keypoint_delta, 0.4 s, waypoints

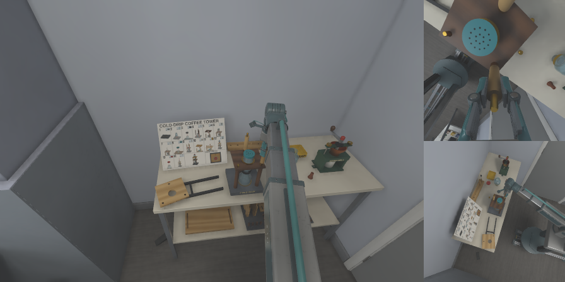R 258 630 674, 0 100 0, 69 0 72, 21. Camera 921, 0 64 77, 100 0 0

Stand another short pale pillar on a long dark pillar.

R500502500490500489510500511
